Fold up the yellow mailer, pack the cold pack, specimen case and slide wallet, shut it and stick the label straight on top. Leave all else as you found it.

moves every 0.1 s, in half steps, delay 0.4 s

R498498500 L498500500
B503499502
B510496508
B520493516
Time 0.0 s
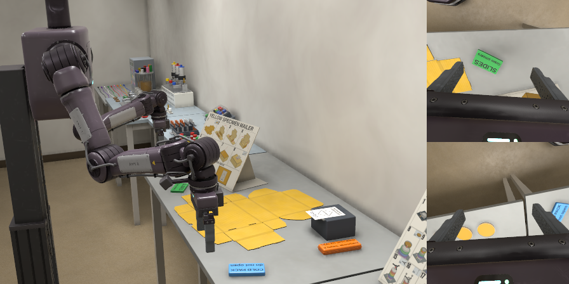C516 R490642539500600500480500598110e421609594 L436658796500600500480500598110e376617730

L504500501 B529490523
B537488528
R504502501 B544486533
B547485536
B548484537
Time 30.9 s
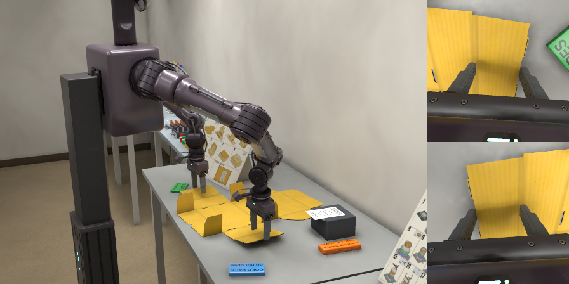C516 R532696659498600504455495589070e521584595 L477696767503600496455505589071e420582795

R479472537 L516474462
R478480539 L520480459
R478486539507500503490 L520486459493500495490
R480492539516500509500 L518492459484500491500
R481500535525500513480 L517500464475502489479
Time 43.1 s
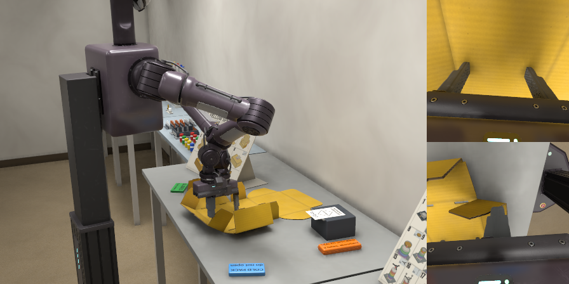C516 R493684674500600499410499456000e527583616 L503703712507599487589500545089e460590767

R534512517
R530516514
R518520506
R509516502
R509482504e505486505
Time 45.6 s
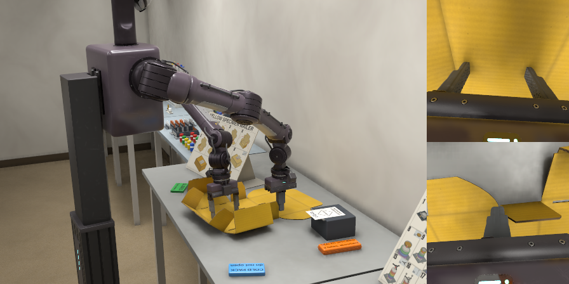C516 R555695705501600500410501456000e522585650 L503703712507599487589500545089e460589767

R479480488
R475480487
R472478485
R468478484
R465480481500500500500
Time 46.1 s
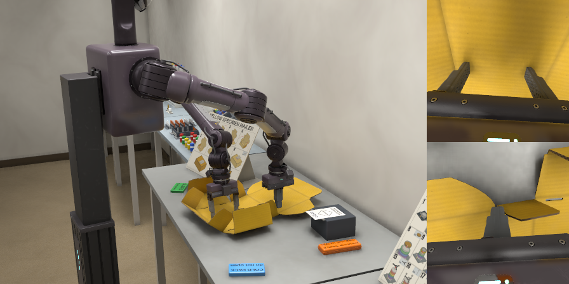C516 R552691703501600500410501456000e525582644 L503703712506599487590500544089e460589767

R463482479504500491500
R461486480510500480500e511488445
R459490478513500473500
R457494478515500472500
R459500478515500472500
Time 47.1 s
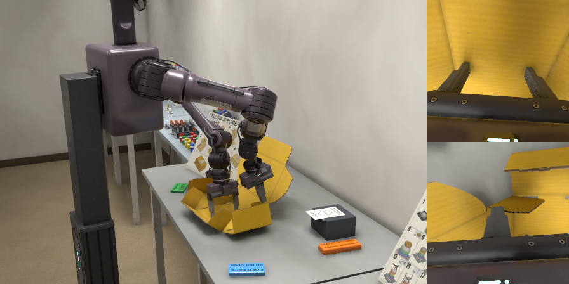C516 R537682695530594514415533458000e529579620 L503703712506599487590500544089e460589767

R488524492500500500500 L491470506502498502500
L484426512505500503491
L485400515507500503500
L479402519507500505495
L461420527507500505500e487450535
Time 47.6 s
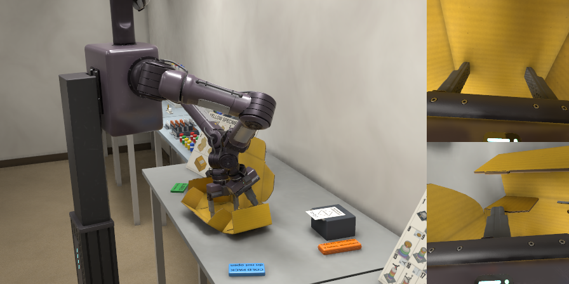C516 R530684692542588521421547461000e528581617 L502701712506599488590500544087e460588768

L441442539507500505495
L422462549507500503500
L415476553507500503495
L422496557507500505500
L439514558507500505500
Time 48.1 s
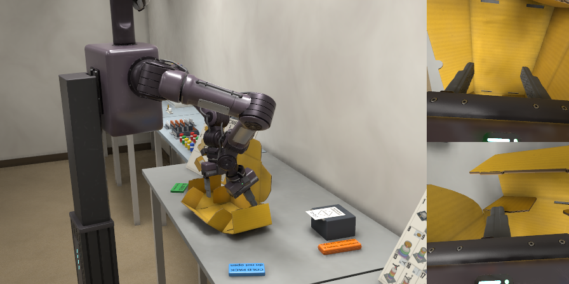C516 R530684692542588520421547461000e528581617 L495679718503600493590500544071e456575779

L467514536e473494518
L490506512
hold
hold
hold
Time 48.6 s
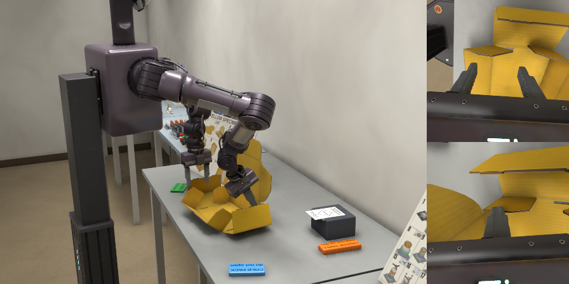C516 R530684692542588520421547461000e528581617 L475677732500600500590500544065e443572789

hold
hold
L502502500
hold
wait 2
L511514502
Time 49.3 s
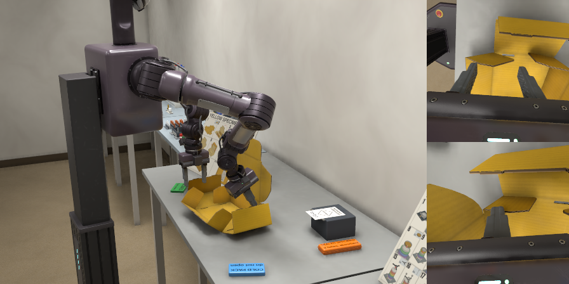C516 R530684692542588520421547461000e528581617 L475677733500600500590500544065e443572789

L520528506
L524524509500498502500
L525512511
L528508515
L530510516502500498500
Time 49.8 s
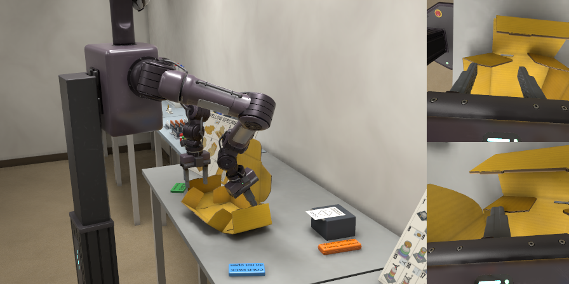C516 R530684692542588520421547461000e528581617 L477681733500600500590500544065e444573788

L530512518501500496500
L530514516503500495500
L528516517503500495500
L526516515503500493500
L524520515503500493500
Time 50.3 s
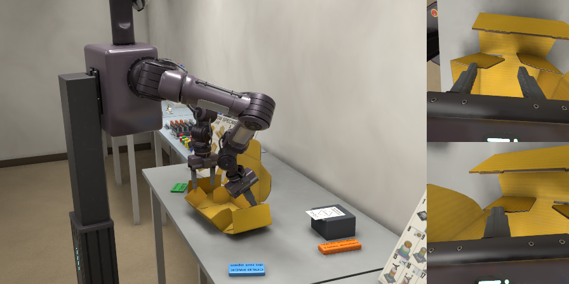C516 R530684692542588520421547461000e528581617 L485681737500600500589501545065e447573787

L523522513
L514522509e511504492
L505520505502500498500
L498516502
hold
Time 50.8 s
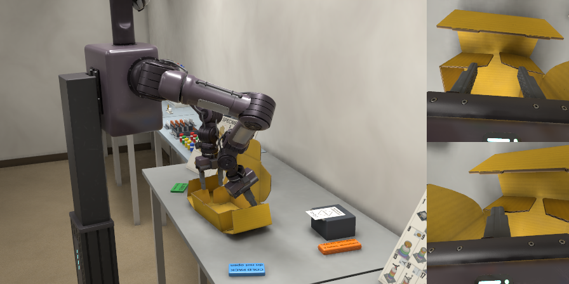C516 R530684692542588520421547461000e528581617 L493685741503600501589497545065e449574785

hold
R496488493502510508510e501496494
R489462486505524515524e500492482
R480456482507540523500e497500476 L496514501
R470466476508552529540e494508479
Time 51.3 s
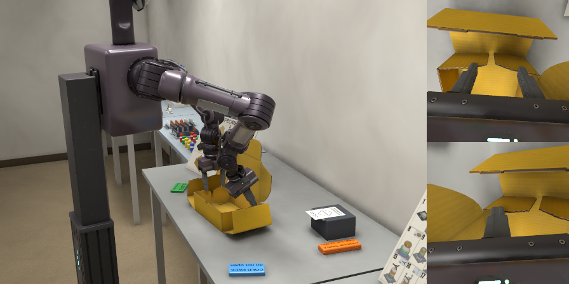C516 R530684692542588521421547461000e528581617 L494685741504600501589496545064e449574785

R466474474511558532539e493506477
R470476476511558532540e494502473
R474478475509558533532e493502469
R480480474511558532540e492496461
R494488471511558532500
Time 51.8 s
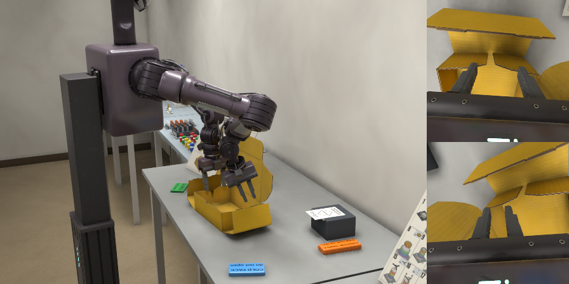C516 R524675687528595514404528499037e527581611 L494685741505600502589495545065e449574785

R507494466511558534530
R513496467511558534500
R516496468511558532500
R516496468509556533500
R515502472509554531500
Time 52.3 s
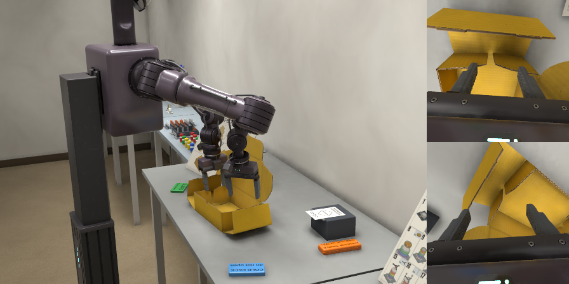C516 R521671679505599515415496552105e524580598 L494685741505600502589495545065e449574785

R506530491509538523500
R495562507504520511500
R488586521501508504500e505538536
R485592528e506542546
R490558519
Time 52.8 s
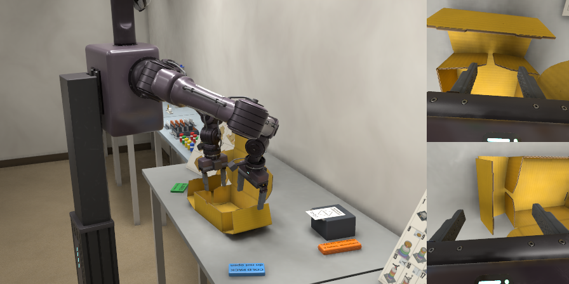C516 R525673672487595527454470584110e518580586 L494685741505600502589495545065e449574785

R495518505
R498500500
hold
R498502502
R498520511
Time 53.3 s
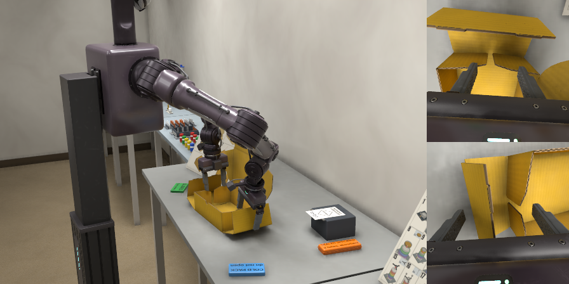C516 R522690676486595527458469585110e518588593 L494685741505600502589495545065e449574785

R495534517502500500500
R492524518504500501500
R491504516507500503500
R493488514507502505500
R494480511509502504500
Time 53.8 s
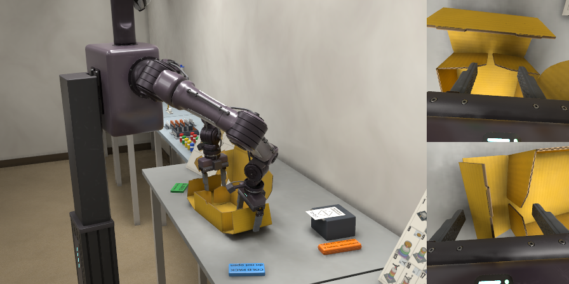C516 R522694678486595528458469585110e518590596 L494685741505600502589495545065e449574785

R491472514511500504500
R490466519511500506500
R488462523512500508500
R485462526514500507500
R483466528516500507500
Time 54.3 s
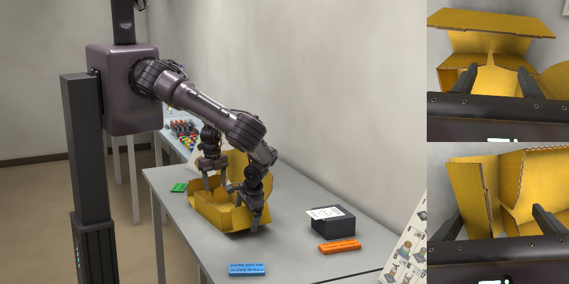C516 R520691682483592535459461583110e517590594 L494685741505600502589495545065e449574785

R484470530516500507500
R485474528516500509500
R487480527516500509500e500500498
R487486525516500509500
R488488523516500507500
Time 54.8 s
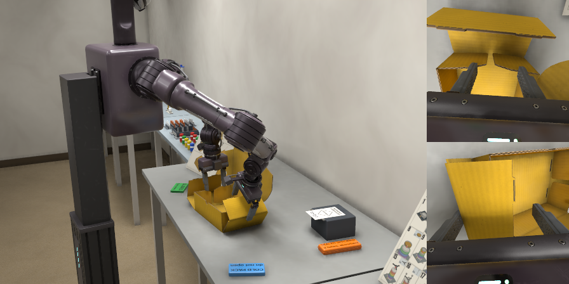C516 R517682688477585547462448577110e516589591 L494685741505600502589495545065e449574785

R492494512511500504500
hold
R498500502
R498500502500500500460
R498500502500500500460
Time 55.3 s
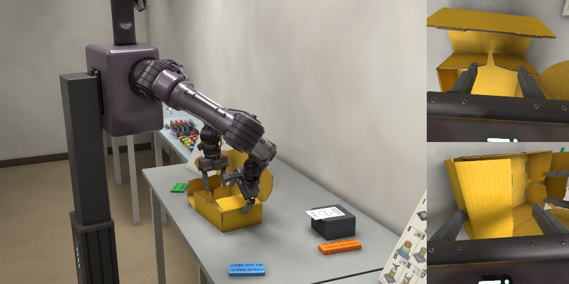C516 R514678693472577558466436569110e515590590 L494685741505600502589495545065e449574785

R498500502500500500460
hold
R498500502500500500462
hold
hold
hold
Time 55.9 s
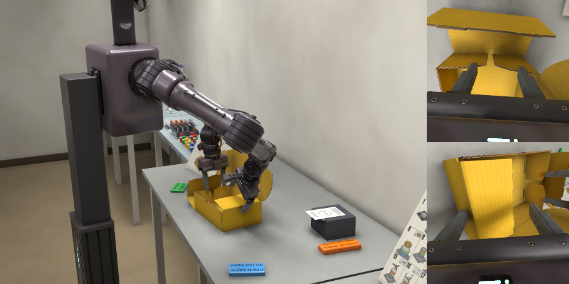C516 R515678693472577557466436569086e515590590 L494685741505600502589495545065e449574785

hold
hold
R495502507502500500497
R501518494491500494500
R506534482477498488497
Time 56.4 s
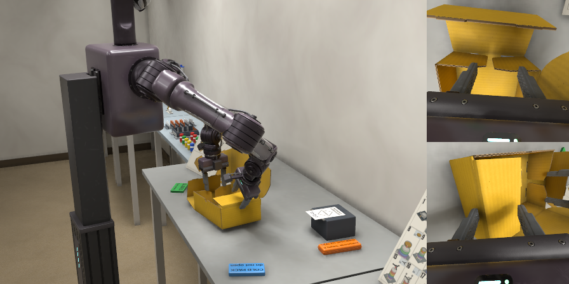C516 R515678692472578557466437570063e516589589 L495685741505600502589495545065e449574785

R507532484468500486500
R501520496466500485497
R498514500466500483500
R498514500468500482496e523500563
R500516498468500482500e521502569
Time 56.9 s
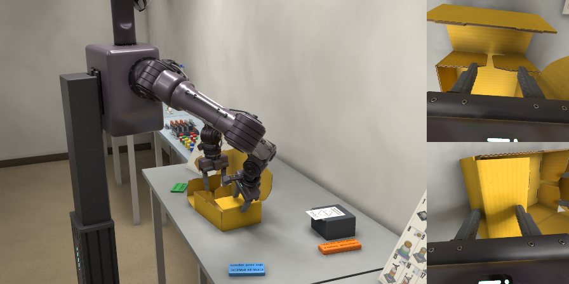C516 R516684690479589542461453580054e517590594 L495685741505600502589495545065e449574785

R500516498466500483496
R500518498466500483500
R500520500470500484493
R501522496480500490500
R501522496491500498493
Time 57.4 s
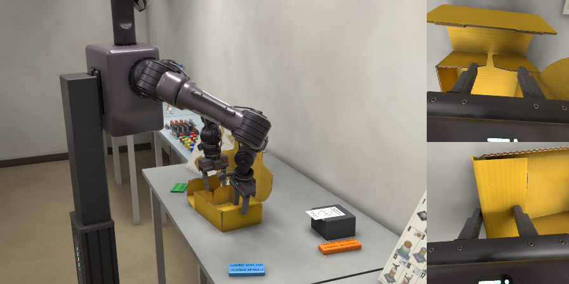C516 R516688689493599515457483589046e522592610 L495685741505600502589495545065e449574785

R502522491
R503524493502500500493
R503522493
R502522491498500500494
R502524489498500500500
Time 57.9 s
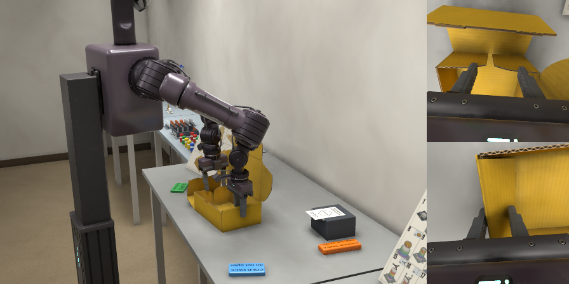C516 R517693689500600500456500590033e522594621 L495685741505600502589495545065e449574785

R502524491500500500490
R502520491498500500488
R499516496500500500493
R500514498500500500495
hold
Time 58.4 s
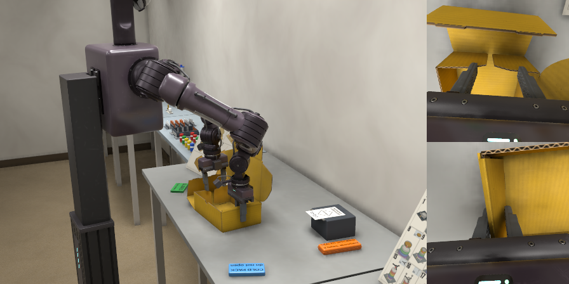C516 R518698687500600500456500590011e521596620 L495685741505600502589495545065e449574785

hold
hold
hold
hold
hold
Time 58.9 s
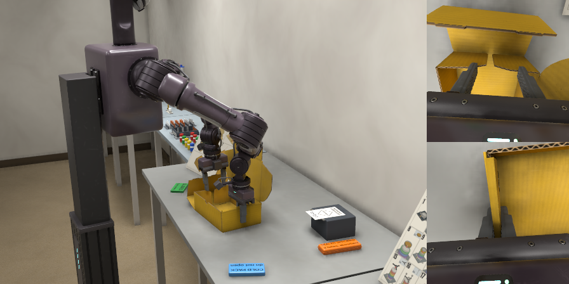C516 R518698687500600500456500590008e521596621 L495685741505600502589495545065e449574785

R496508501
R496504503502500498500
R501504504507500486500
R503504505515500472500
R503506505519500465509e497498466
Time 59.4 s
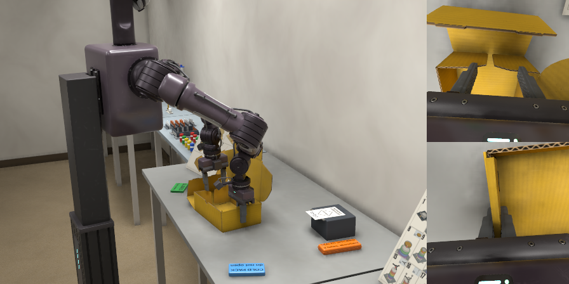C516 R518698687500600500456500590008e521596621 L495685741505600502589495545065e449574785

R501508504519500465500
R499510504519500465500
R496512503518500468500
R496512503517500472500
R496514501513500475500
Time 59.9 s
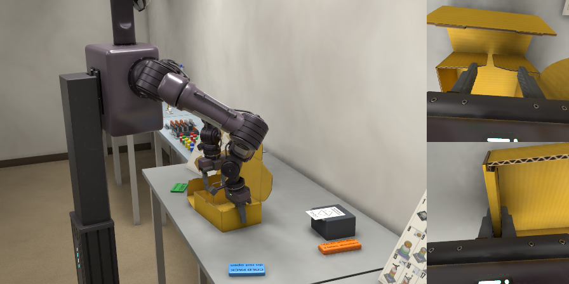C516 R519698688521597510455500590010e521596614 L495685741505600502589495545065e449574785

R498518498505500485500
R497524496498500488500
R497528495494500489500
R498530492489500488509
R498528492
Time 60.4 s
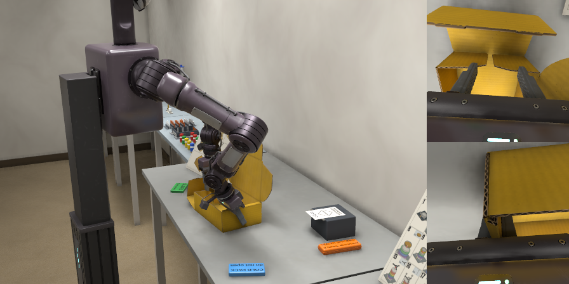C516 R519699688543588521456501590009e520596611 L495685741505600502589495545065e449574785

R498528492 L492510500498498502503
R498528492494502491509 L488484501496488503503
L486458501495478505507
L490454500493470504500
L488468501491464504506
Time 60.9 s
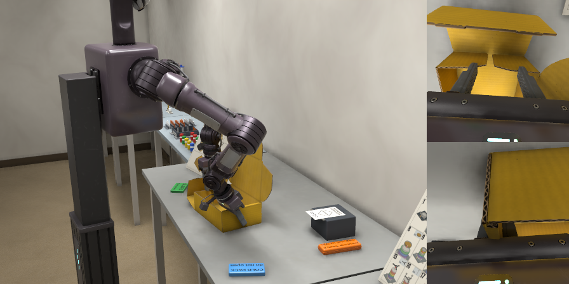C516 R519700687544588518454505589012e520597612 L494685741505600502589495546065e449574785

L488478502491462504500
L490480502490464502505
L490482502490464502500
L490482500491464504505e478494513
Re500508529 L491486504491462504500e478494511
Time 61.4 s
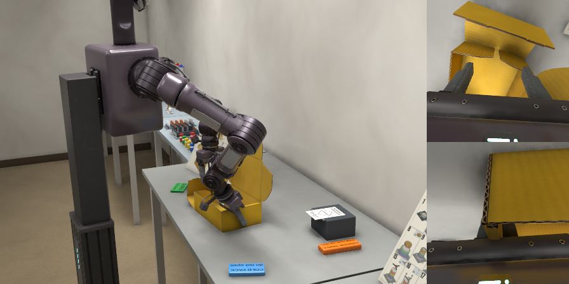C516 R519700687544588518454505589012e519597612 L491676741502600496572502569078e443572789

L491488508491462504506
L490492512493464504500
L491494514492464502505
L491494516490464502500
L492496518491464504505
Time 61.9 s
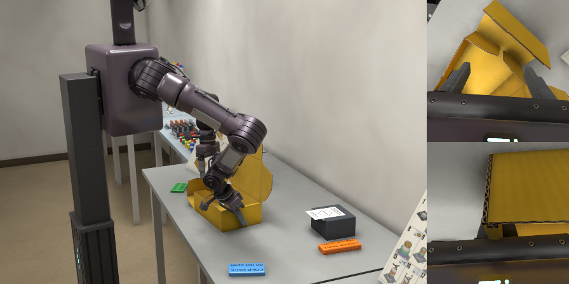C516 R519700687544588518454505589012e520597613 L489672743502599487544511589094e436571793

L494498518491464504500
L494498518490464502505
L494496518492462502500
L494496518493462504500
L494498518491464504500
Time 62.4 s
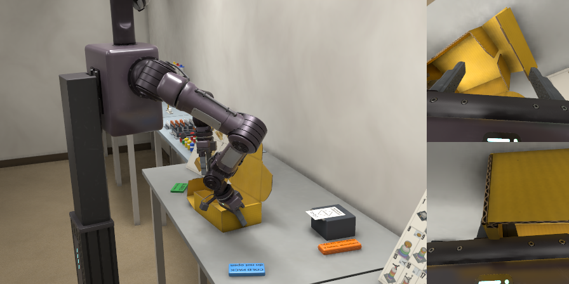C516 R519700687544588517454505589012e520597613 L486671747504598480510519598104e426572796

L494500518490464502500e473492506
L493500516490464502500e472496504
L497504513492466502500e474500503
L500534502494476501500
L508566488496488501500
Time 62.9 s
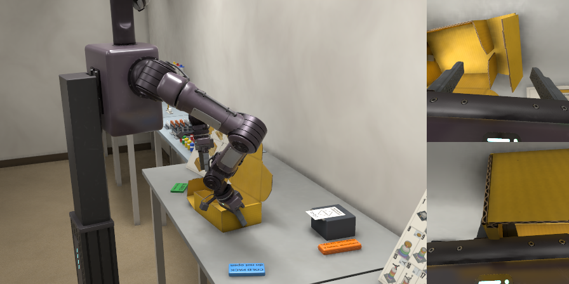C516 R519700687544588517454505589012e520597613 L484670753511596474472528592109e417571798

L512586477
L513588475500498500500
L506556482
hold
hold
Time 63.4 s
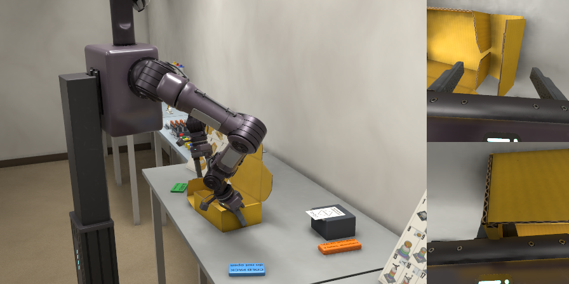C516 R519700687544588517454505589012e520597613 L486682752514595472458532585109e418577797

hold
L502500500
hold
R499520496502502491490 L503512495
R500512502511502496500 L508534488
